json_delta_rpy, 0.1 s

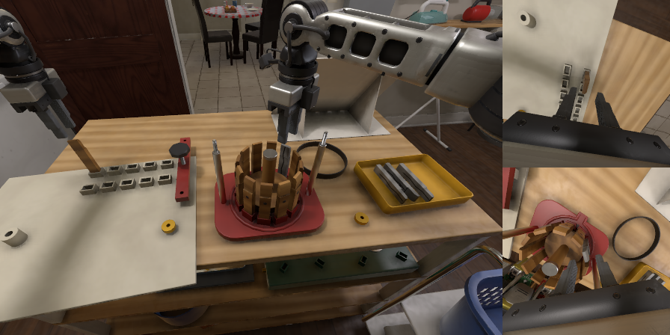R 525 -37 186, -1 0 -100, 84 -54 0, 36. L 512 503 174, -1 1 -100, 96 29 0, 36. Base. Head 5 44. Camera 122 8 463, 71 7 -70, 10 -100 0

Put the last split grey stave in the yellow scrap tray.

{"right": {"position": {"x": -1.0, "y": -0.1, "z": -4.0}}}
